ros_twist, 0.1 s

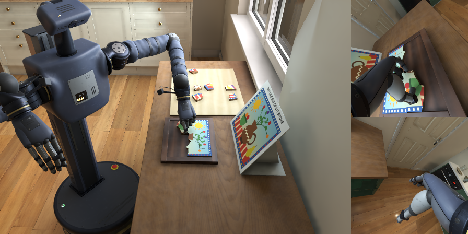R 420 -320 313, 0 0 -100, 100 0 0, 96, tips 15 -12 123, 21 106 124, 4 106 125, -13 107 122, -28 104 102. L 430 279 28, 1 2 -100, -79 62 0, 34, tips 16 -14 110, 15 -80 111, 7 -45 62, -10 -41 56, -22 -41 51. Base. Camera 1071 -532 891, -51 60 -61, 77 64 -1

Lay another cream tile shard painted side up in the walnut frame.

right_twist: {linear: {x: 0.000, y: 0.000, z: 0.000}, angular: {x: 0.00, y: 0.00, z: 0.00}}
right_gripper: {position: 0.096}
right_thumb: {thumb_x: 0.000, thumb_y: 0.000, thumb_z: 0.000}
right_index: {index_x: 0.000, index_y: 0.000, index_z: 0.000}
right_middle: {middle_x: 0.000, middle_y: 0.000, middle_z: 0.000}
right_ring: {ring_x: 0.000, ring_y: 0.000, ring_z: 0.000}
right_little: {little_x: 0.000, little_y: 0.000, little_z: 0.000}
left_twist: {linear: {x: -0.034, y: 0.046, z: 0.079}, angular: {x: 0.00, y: 0.00, z: 0.00}}
left_gripper: {position: 0.035}
left_thumb: {thumb_x: 0.000, thumb_y: 0.000, thumb_z: 0.000}
left_index: {index_x: 0.000, index_y: 0.000, index_z: 0.000}
left_middle: {middle_x: 0.000, middle_y: 0.011, middle_z: 0.040}
left_ring: {ring_x: 0.002, ring_y: -0.004, ring_z: 0.031}
left_little: {little_x: 0.005, little_y: 0.005, little_z: 0.021}
cmd_vel: {linear: {x: 0.000, y: 0.000}, angular: {z: 0.00}}
